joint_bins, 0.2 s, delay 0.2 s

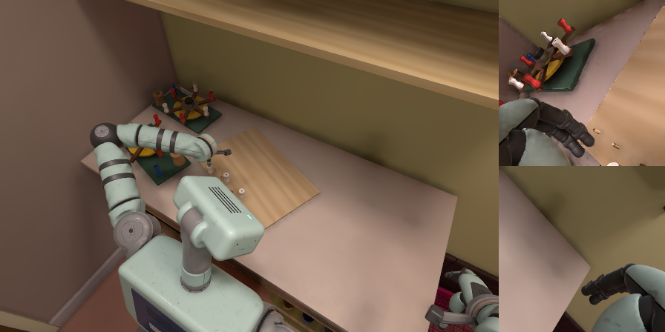R joints -66 89 133 104 156 -124 59, 324 -457 332, 0 0 -100, 100 0 0, 81, tips 13 -10 103, 18 89 104, 3 90 105. L joints 125 87 -98 129 112 -116 156, 502 298 86, 0 0 -100, -63 -78 0, 32, tips 12 -17 104, 20 -62 106, 5 -62 105. Torso joints 111. Base. Camera 25 -220 919, 51 35 -79, 53 -84 -3

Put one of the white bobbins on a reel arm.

128 128 128 128 128 128 128 255 128 128 128 128 128 128 128 128 128 124 127 127 129 122 130 129 101 128 128 128 128 128 128 128 128 128 128 128 128 128
